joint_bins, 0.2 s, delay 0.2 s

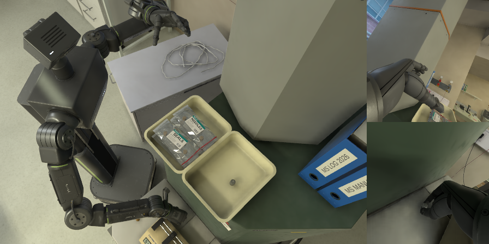R joints 14 45 -34 88 25 -44 52, 520 -314 932, 4 18 -98, 96 -27 -1, 2, tips 13 27 104, 14 48 105, 6 37 61, -8 34 54, -18 33 49. L joints 86 46 -33 130 53 -60 114, 424 63 1654, 30 -95 -10, -87 -23 -43, 81, tips 13 10 103, 18 -89 104, 3 -89 105, -11 -90 102, -24 -88 86. Torso joints 945. Camera 564 -501 2224, -8 45 -89, 99 17 0

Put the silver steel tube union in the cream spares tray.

128 136 132 143 133 117 130 0 128 128 128 128 128 128 128 128 127 128 128 127 128 128 128 128 128 128 128 128 128 128 255 128 128 128 128 128 128 128 128 128 128 128 128 128 128 128 128
